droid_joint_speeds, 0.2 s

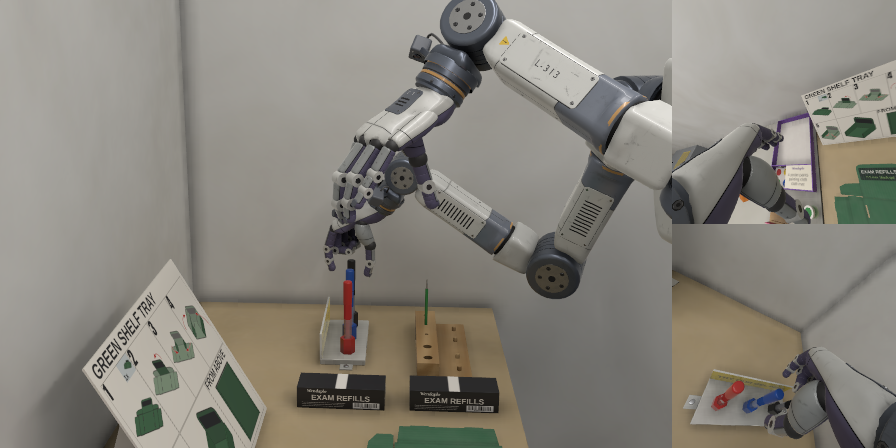R joints 2 24 43 106 11 -86 10, 402 -612 161, 1 -1 -100, 67 -74 1, 39, tips 15 9 125, 15 83 125, 6 43 74, -10 40 66, -21 38 60. L joints 92 12 -67 83 54 -98 61, 625 -9 451, 0 0 -100, -100 0 0, 96, tips 15 12 123, 21 -106 124, 4 -106 125, -13 -107 122, -28 -104 102. Torso joints 851. Base. Camera 1090 915 718, -38 -88 -27, -92 40 0

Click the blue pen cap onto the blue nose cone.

[-0.02, -0.04, -0.01, -0.07, -0.02, 0.11, -0.01, 0.74, 0.000, 0.023, 0.000, 0.000, -0.040, -0.001, 0.000, 0.000, 0.000, 0.000, 0.000, 0.000, 0.000, 0.000, 0.000, 0.00, -0.01, 0.00, -0.01, 0.00, 0.00, 0.00, 0.00, 0.000, 0.000, 0.000, 0.000, 0.000, 0.000, 0.000, 0.000, 0.000, 0.000, 0.000, 0.000, 0.000, 0.000, 0.000, 0.000, 0.000, 0.000, 0.00]
